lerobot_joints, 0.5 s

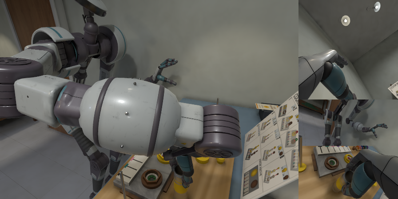R joints 119 46 -103 69 130 -91 -111, 754 -320 127, 0 -1 -100, -65 76 0, 39, tips 21 25 153, 34 85 155, 9 84 155. L joints -9 13 17 141 12 21 5, 477 313 249, 100 -1 -2, -2 9 -100, 119, tips 21 14 152, 30 -130 154, 6 -130 154. Torso joints 422. Base. Camera 876 -690 543, -47 79 -40, 87 49 -5
{"right_j1.pos": 118.7, "right_j2.pos": 45.7, "right_j3.pos": -102.8, "right_j4.pos": 69.3, "right_j5.pos": 129.6, "right_j6.pos": -91.1, "right_j7.pos": -110.8, "right_grip.pos": 33, "right_thumb_x.pos": 21.0, "right_thumb_y.pos": 25.3, "right_thumb_z.pos": 153.5, "right_index_x.pos": 33.6, "right_index_y.pos": 85.3, "right_index_z.pos": 155.2, "right_middle_x.pos": 8.6, "right_middle_y.pos": 83.6, "right_middle_z.pos": 155.0, "left_j1.pos": -9.2, "left_j2.pos": 13.4, "left_j3.pos": 17.1, "left_j4.pos": 141.0, "left_j5.pos": 12.2, "left_j6.pos": 21.0, "left_j7.pos": 5.0, "left_grip.pos": 100, "left_thumb_x.pos": 21.4, "left_thumb_y.pos": 13.6, "left_thumb_z.pos": 151.9, "left_index_x.pos": 29.9, "left_index_y.pos": -129.7, "left_index_z.pos": 153.6, "left_middle_x.pos": 5.8, "left_middle_y.pos": -130.2, "left_middle_z.pos": 154.5, "t1.pos": 422.1, "forward.pos": 0.0, "left.pos": 0.0, "turn_left.pos": 0.0}

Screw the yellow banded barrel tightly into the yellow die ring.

{"right_j1.pos": 118.8, "right_j2.pos": 45.8, "right_j3.pos": -102.8, "right_j4.pos": 69.4, "right_j5.pos": 129.5, "right_j6.pos": -91.1, "right_j7.pos": -110.7, "right_grip.pos": 18, "right_thumb_x.pos": 22.2, "right_thumb_y.pos": 41.3, "right_thumb_z.pos": 150.5, "right_index_x.pos": 32.6, "right_index_y.pos": 77.5, "right_index_z.pos": 153.2, "right_middle_x.pos": 8.7, "right_middle_y.pos": 78.1, "right_middle_z.pos": 152.5, "left_j1.pos": -9.2, "left_j2.pos": 13.4, "left_j3.pos": 17.1, "left_j4.pos": 141.0, "left_j5.pos": 12.2, "left_j6.pos": 21.0, "left_j7.pos": 5.0, "left_grip.pos": 100, "left_thumb_x.pos": 21.4, "left_thumb_y.pos": 13.5, "left_thumb_z.pos": 151.9, "left_index_x.pos": 29.9, "left_index_y.pos": -129.6, "left_index_z.pos": 153.6, "left_middle_x.pos": 5.8, "left_middle_y.pos": -130.1, "left_middle_z.pos": 154.5, "t1.pos": 422.1, "forward.pos": 0.0, "left.pos": 0.0, "turn_left.pos": 0.0}
